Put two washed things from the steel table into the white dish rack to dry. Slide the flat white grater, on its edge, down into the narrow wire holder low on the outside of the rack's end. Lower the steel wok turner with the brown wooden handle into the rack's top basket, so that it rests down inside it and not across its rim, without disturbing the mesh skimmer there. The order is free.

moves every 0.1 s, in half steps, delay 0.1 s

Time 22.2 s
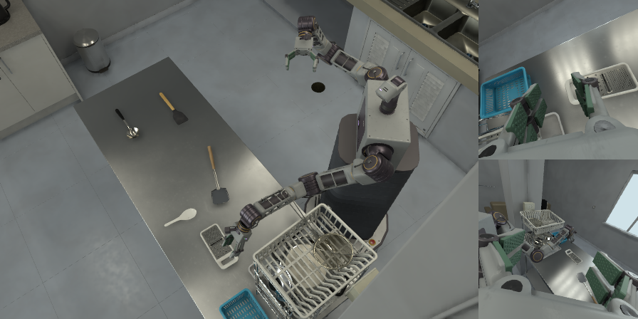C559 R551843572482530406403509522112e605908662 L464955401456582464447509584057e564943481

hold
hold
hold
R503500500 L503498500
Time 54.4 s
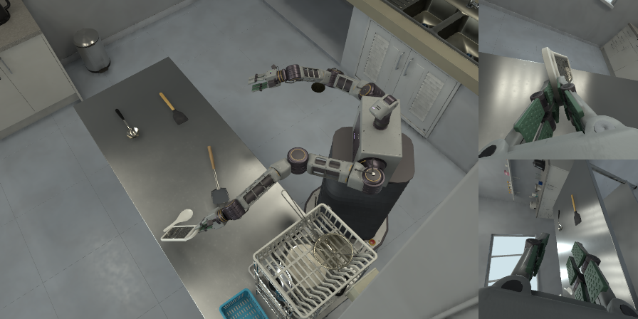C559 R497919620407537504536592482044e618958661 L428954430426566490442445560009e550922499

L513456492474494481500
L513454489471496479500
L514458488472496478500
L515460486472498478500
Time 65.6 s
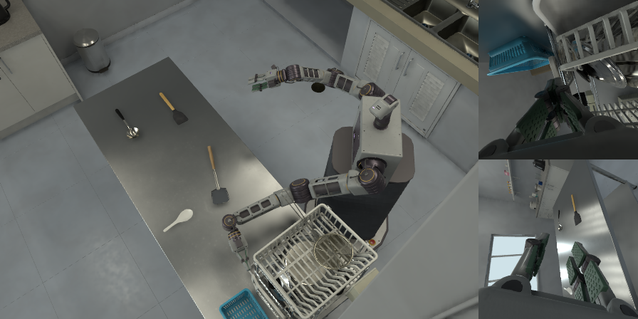C559 R497920619407538504536591482044e618958661 L482974386537517409593500538000e555960476

hold
R503496500
hold
hold
L498490516502496504540
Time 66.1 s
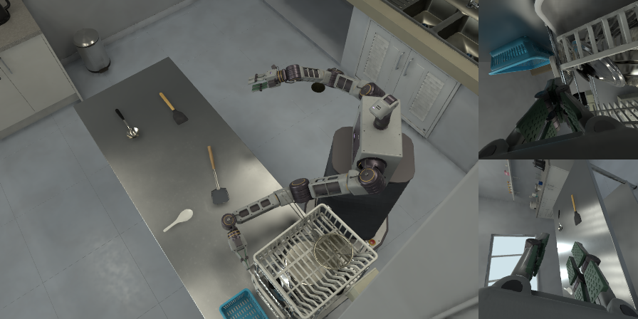C559 R497919619407538504536592482044e618958661 L482974386537517409593500538000e555960476

L495484531503492507540
L496482547505486513540
L502486556509482519532
L509490563511478523500e480456511
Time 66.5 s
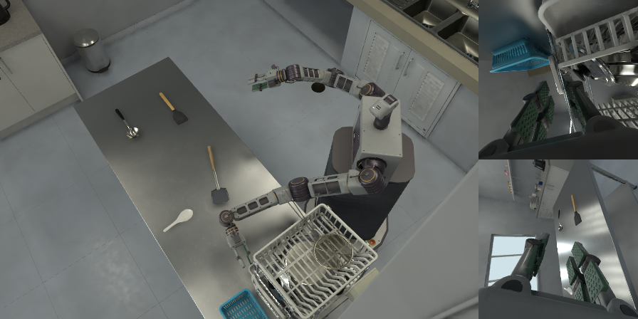C559 R497919620407538504536592482044e618958661 L481972392541521411590504543038e553956477

L515494565513476524500e482458514
L519498563510474524500
L522500559510472524500
L520502558511472523500
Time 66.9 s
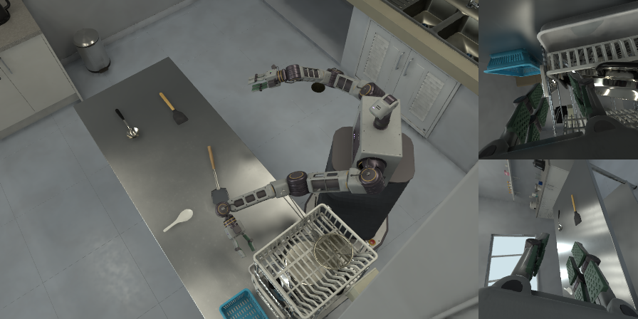C559 R497920620407538504536592482044e618958661 L483971405550536421580514558050e551949481

L518500554511470523500
L518504554511470520500
L516504553509470519500
L515506552509468519500e488466496
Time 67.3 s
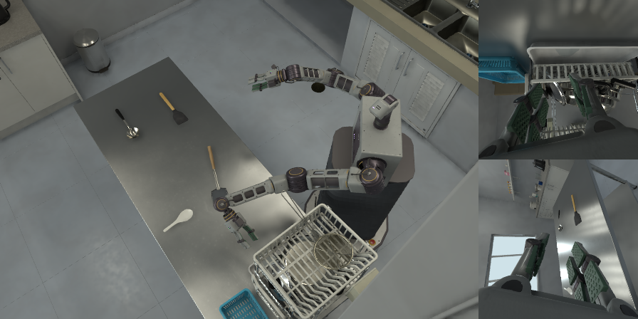C559 R497919620407537504536592482044e618958661 L486972417559550436563521574050e549945484

L513504551507468517500e484450501
L511502547507470515500e484440501
L509500546508470513500e486438495
L507502542508470513500e485438487
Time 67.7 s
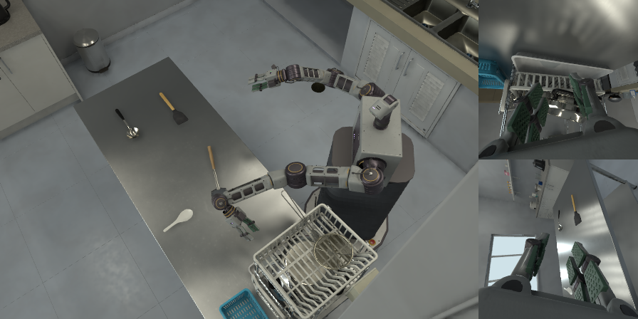C559 R497919620407538504536592482044e618958661 L489974429565561455540523589050e547933487

L504502542506470512500e487440481
L503502541507470510500e490446473
L502502543506470509500e490452469
Re497498498 L500504544506468509500e491454464
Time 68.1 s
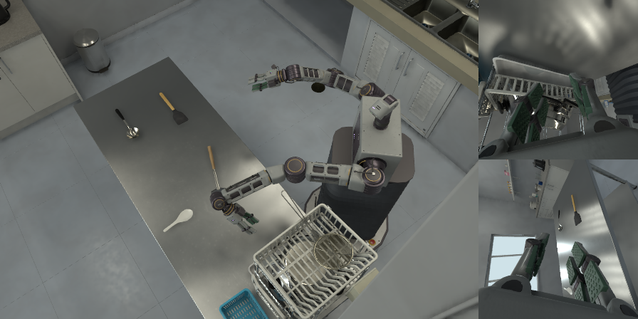C559 R497919620407537504536592482044e617958661 L489975439568568473517520596050e545921485

Re500498500 L498504545507466510500e492460460
L496500544507466510500e490466456
L494504547507466507500e497480456
L491502547507464507500e496490460
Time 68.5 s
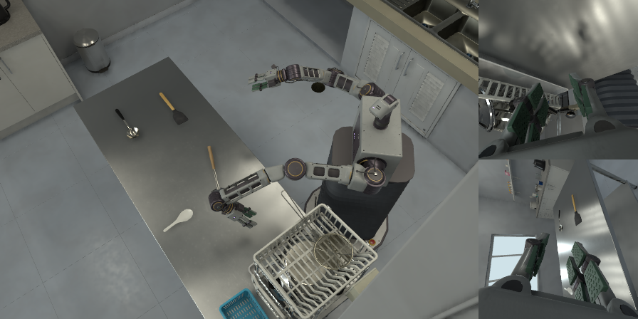C559 R497920620407537504536592482044e618958661 L487976449567574493492516598050e544912479

L489502546507464507500e494500467
L486502547507464507500e495506472
L486500547505464506500
L485500546507464505500
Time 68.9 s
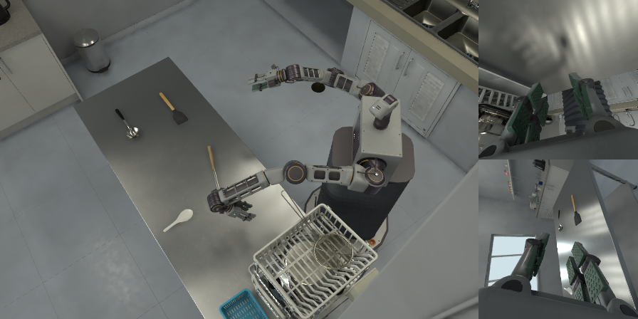C559 R497919620407538504536592482044e618958661 L484977459563577514466511594050e544910475

L482502546507464505500
L479502547508464506500
L478502548508464506500
L475502549505464506500
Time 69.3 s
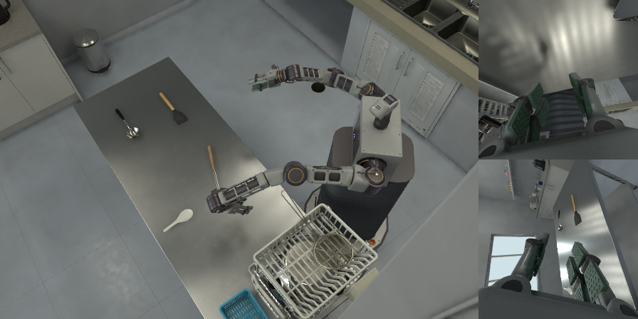C559 R497920620407538504536592482044e618958661 L479978469554577533443505582050e544910474

L475500549505464506500
L474500550507464505500
L471502551507464505500e501508508
L467504550505464506500e500512514
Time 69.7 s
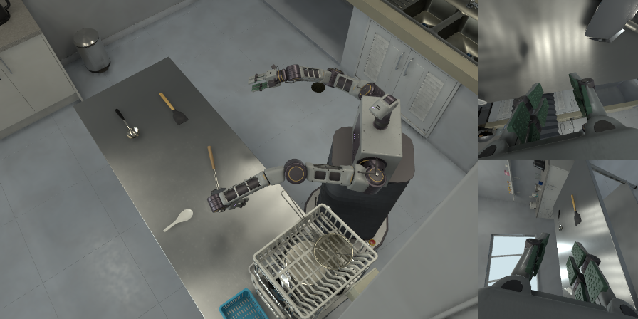C559 R497919620407537504536592482044e618958661 L472978480541577549423500564050e544908477

L466504552505464506500e505510523
L466502552505464506500e504506522
L463504552505464506500e505508523
L460504553506464509500e503510527
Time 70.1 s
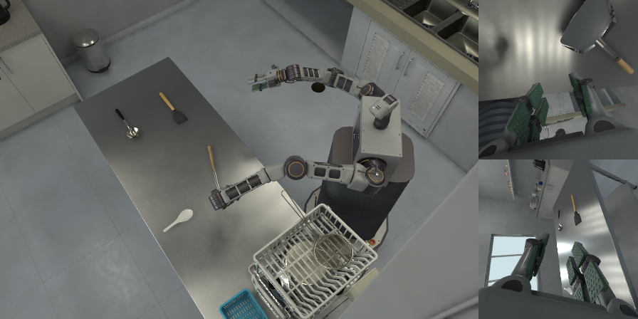C559 R497920620407538504536592482044e618958661 L464979491523576561409495541050e545908483

L461504555504464508500
L461506555504464508500
L458506556504464508500
L455508556504464508500
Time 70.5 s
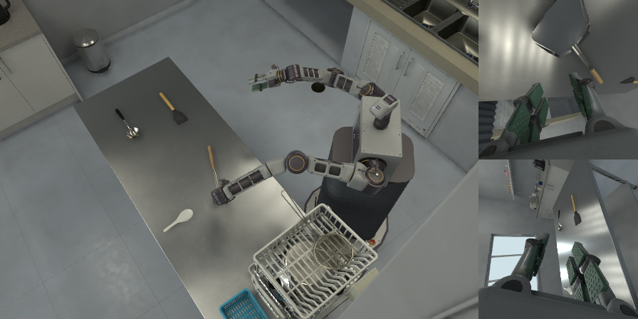C559 R497920620407538504536592482044e618958661 L455981503503574567402489516050e547907490

L454510558503464510500
L457514558502466511500
L463518552502468511500
L470518542501472508500
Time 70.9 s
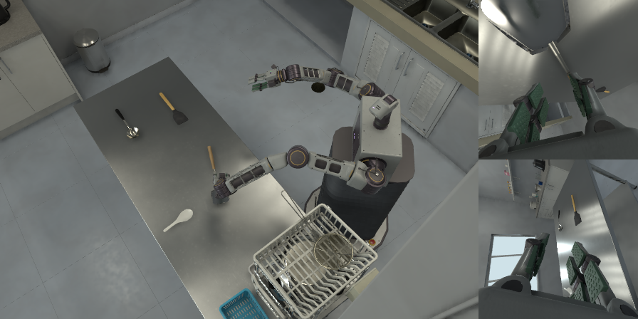C559 R497920620407538504536591482044e618958661 L446984514484572567401484494050e549908496

L480518528501480506500
L490514515501488506500
L498508503499494504500
hold
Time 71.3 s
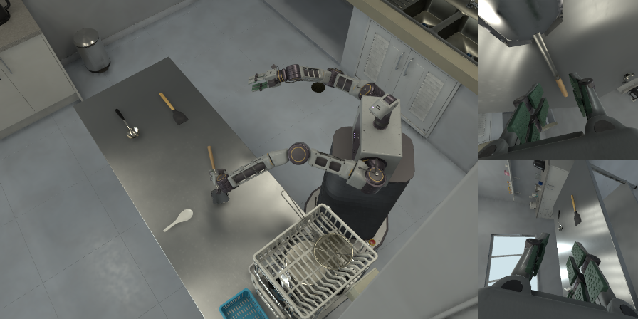C559 R497920620407538504536591482044e618958661 L441988521471571564404480478050e551909500

hold
hold
hold
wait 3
L499506502502496497482
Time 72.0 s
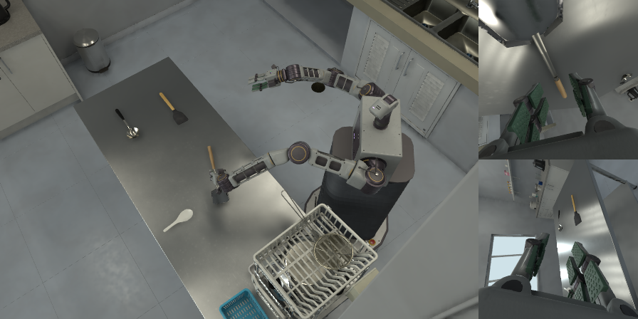C559 R497920620407538504536591482044e618958661 L441988521470571564405479478050e551909501

L496518509503492492500
L490530517504488488500
L487536522505486486500
L488536521505486486500
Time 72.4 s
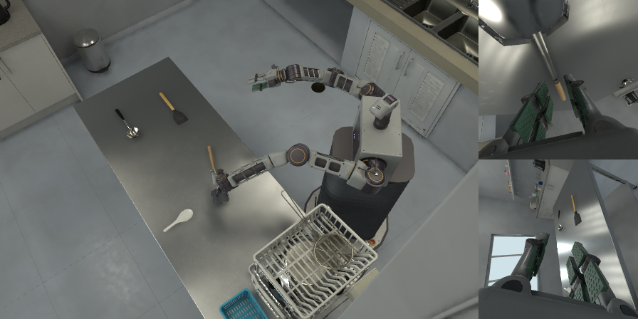C559 R497920620407538504536592482044e618958661 L439993524470571564405486471032e549916498

L493530517504488491500
L497522510503492495500
L500520503
L503516500500500500500
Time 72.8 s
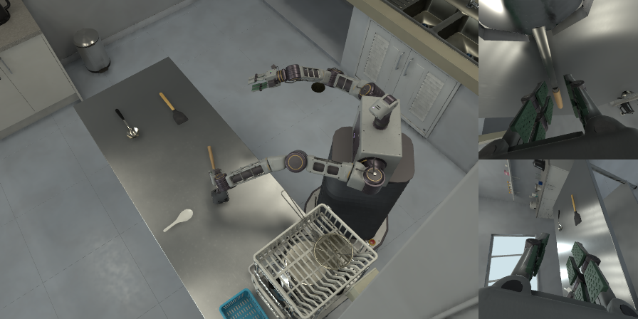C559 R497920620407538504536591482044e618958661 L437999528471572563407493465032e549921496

L504516501
hold
hold
hold
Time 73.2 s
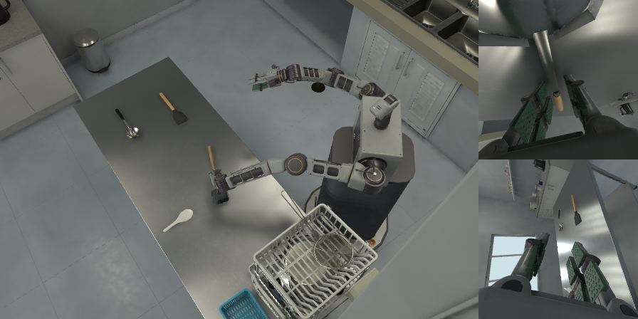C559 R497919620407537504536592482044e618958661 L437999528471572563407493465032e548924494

hold
L504506498500500500468
L504502498
hold
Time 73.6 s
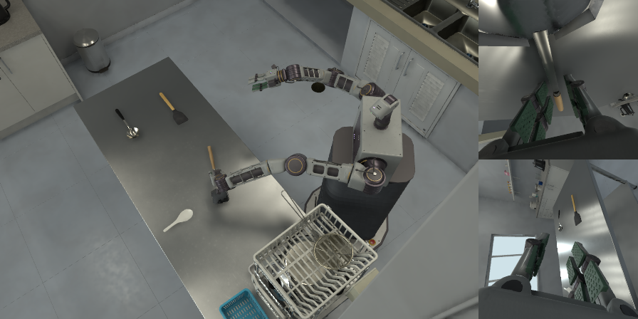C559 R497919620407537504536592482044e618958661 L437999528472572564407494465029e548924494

hold
L502500497
hold
hold
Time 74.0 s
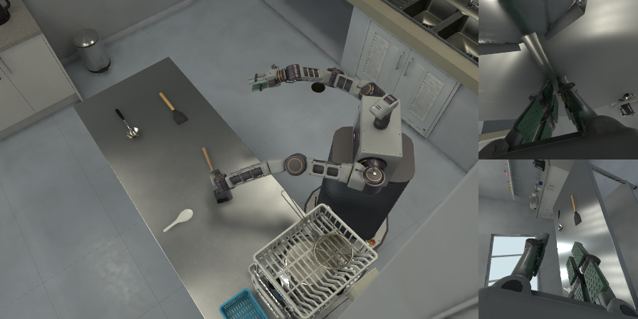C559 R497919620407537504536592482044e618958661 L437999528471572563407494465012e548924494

hold
L505490496
L503478495
L501462491
L502452487
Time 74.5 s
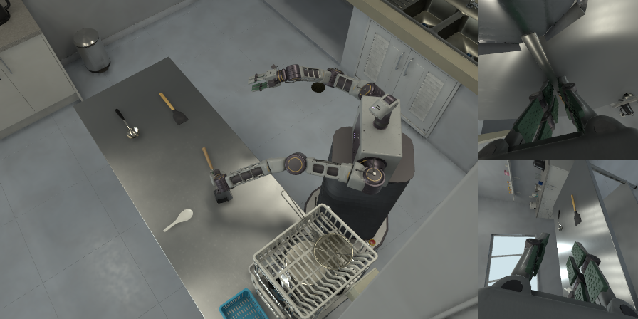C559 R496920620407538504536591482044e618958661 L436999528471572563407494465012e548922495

L503444482
L501440478
L501448478
L500462483
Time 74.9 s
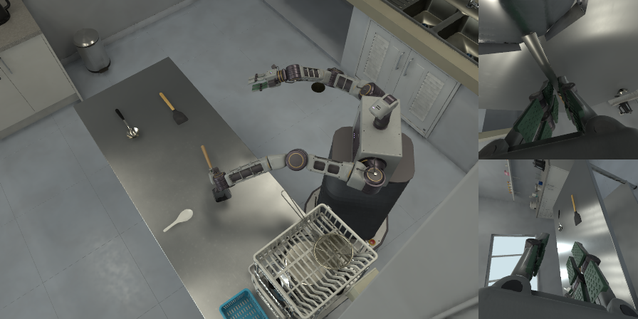C559 R497919620407537504536592482044e618958661 L436989524471572563407493465012e549915497

L501478491
L502488494
hold
hold
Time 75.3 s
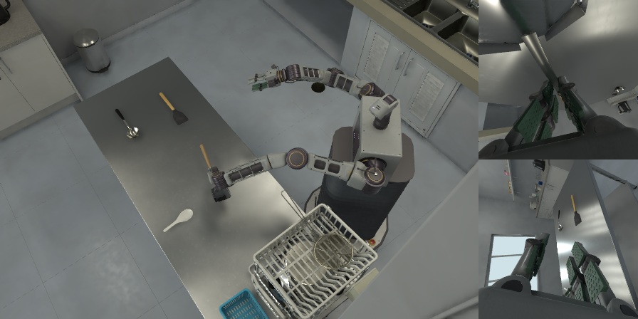C559 R497920620407538504536591482044e618958661 L435986523471572563407493465012e549914496

hold
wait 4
L505480489502498501500
L503460478
L502438462501498498500
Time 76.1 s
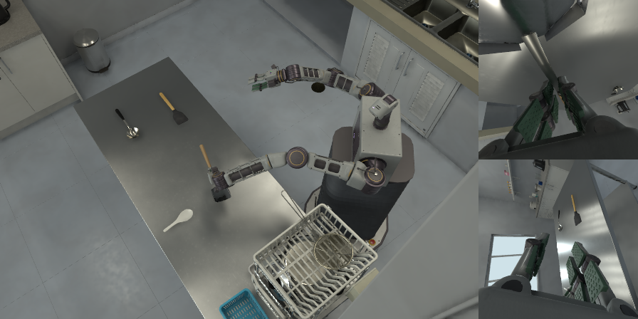C559 R496920620407538504536591482044e618958661 L435982521470571563407493464012e549912497

L503424451502498497500
L506412440503498495500e492460467
L507406434502498494500
L511404432502498494500
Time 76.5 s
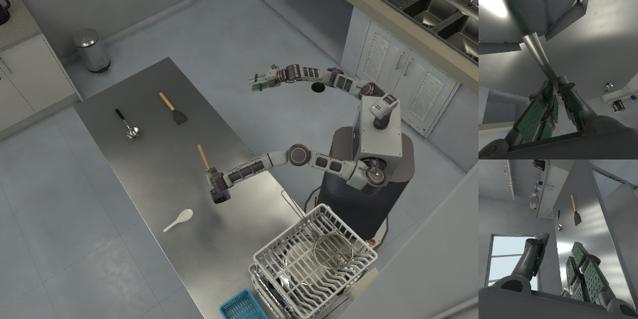C559 R497920620407537504536592482044e618958661 L436968511471571564407496463012e549905495

L515406430502496494500
L517406431502496494500
L521406432499494494500
L526408432499494494500e507456473
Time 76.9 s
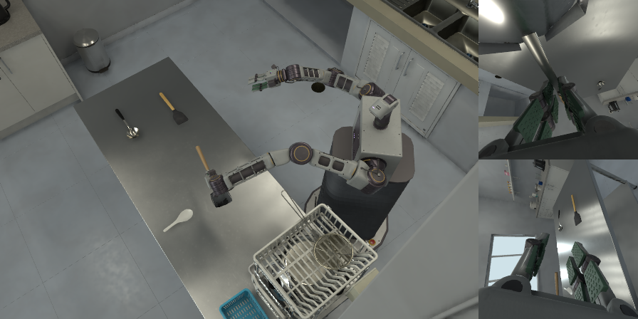C559 R497920620407538504536592482044e618958661 L439946495472572563409500459012e550892491

L528408429500492497500
R504496498 L528412429500492497500
L533412430500490497500
L535414429500490497500
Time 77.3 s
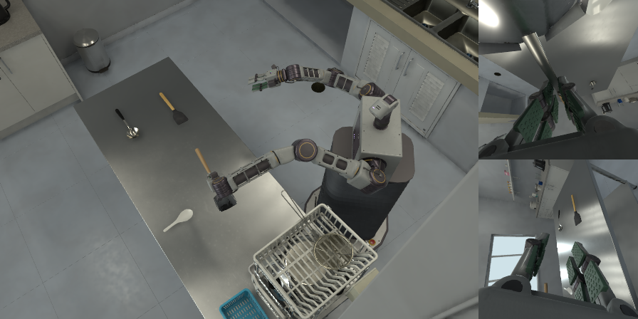C559 R497919620407537504536592482044e618958661 L444930482471574561411502455012e553884488

L538416429498488499500e516458482
L539418427497488500500e517458483
L542420427499488502500e519462484
L546424425499486502500e518464486
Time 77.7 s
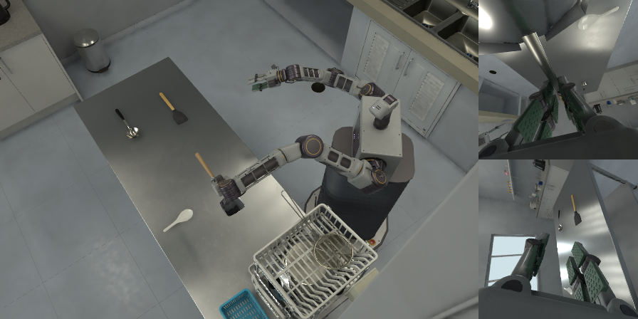C559 R497919620407537504536592482044e618958661 L452911465465574557416501446012e558872486

L547428423499484502500e518466486
L548428421499484502500e520466482
L551434421499484504500
L553436418501484506500
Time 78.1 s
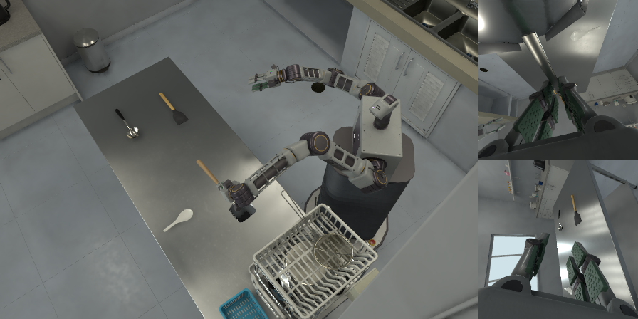C559 R497920620407538504536592482044e618958661 L462897449457574552423500436012e564863484

L556438417501484506500
L557444416500482507500
L557450416500482507500e519472479
L557454413501482508500e520472475
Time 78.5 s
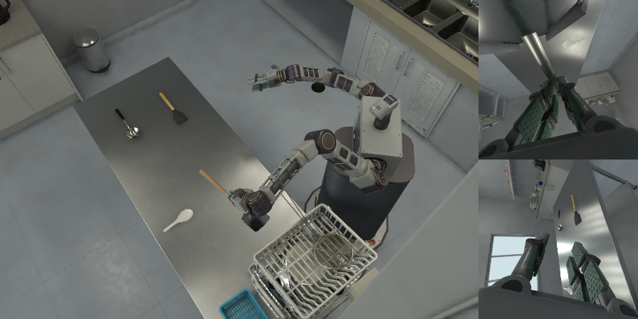C559 R497919619407537504536592482044e618958661 L474886431447571546432496427012e569857481

L559458410503482510500e518476471
L560466408502482511500e516480470
L560472408504484512500e516480467
L559478407504484512500e515482462
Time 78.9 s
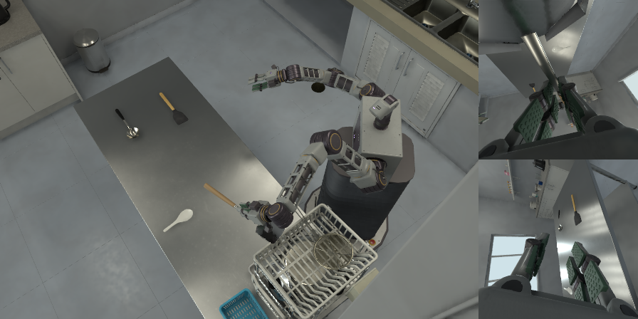C559 R497919619407538504536592482044e618958661 L486879412436566540442493419012e573851475

L560484405505482513500e513484458
L560494405507482515500e514486453
L559500402507484515500e511488446
L558508404507486515500e510492441
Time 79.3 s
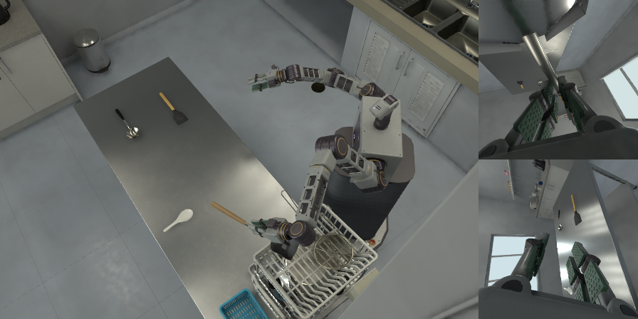C559 R497919619407537504536592482044e618958661 L498877391425557534453492412012e577848465

L556516407507488515500e510496438
L552524417508490513500e510498441
L547528430507490510500e508502447
L539526452504492508500
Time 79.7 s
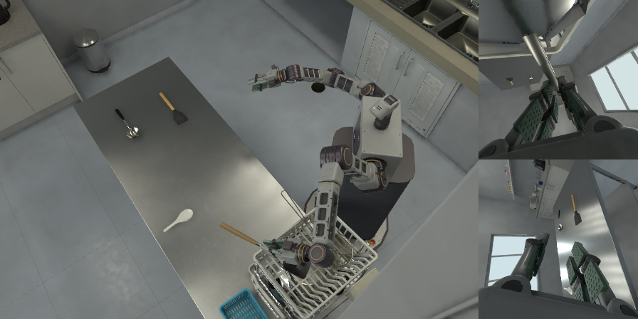C559 R497919619407537504536592483044e618958661 L508883373418548531461493408012e580847452

L527520472502496504500
L514506490500498503500
hold
hold
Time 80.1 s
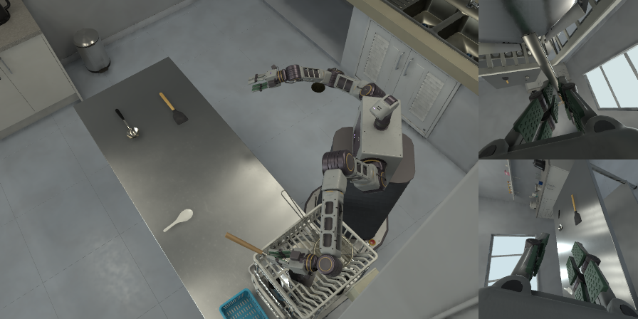C559 R497919619407538504536592483044e618958661 L512886369416546530463493407012e580847449

hold
L503496502
hold
L502496504
L503496507
hold
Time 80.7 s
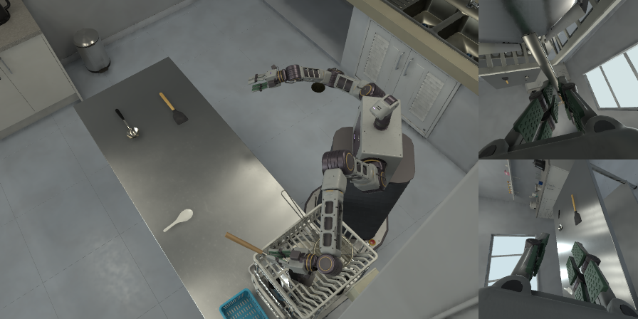C559 R497919619407538504536592483044e618958661 L511886369416546530463493407012e580847450

L503496502
hold
hold
L507512500
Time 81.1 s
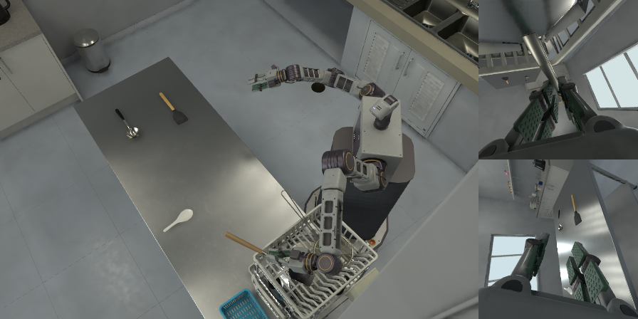C559 R497919619407538504536592483044e618958661 L511886369416546530463493407012e580847450

L510530500
L514546498
L515552496500502500500e490510486
L514546498e492508487
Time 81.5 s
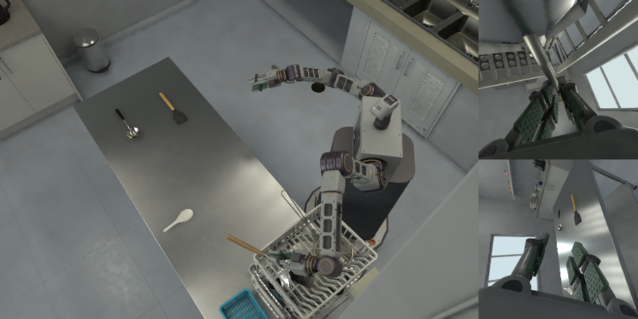C559 R497919619407538504536592482044e618958661 L513895369417546530463493407012e578849448

L511534498e491508491
L507524500e492508494
L505520503e492508497
L504518505e492506497
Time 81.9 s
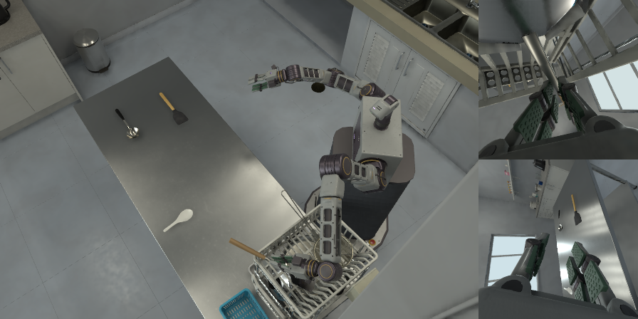C559 R497919619407538504536592483044e618958661 L514902368417546530462493408012e577850447

L503516502e492506497
Le495504497
L504500501
hold
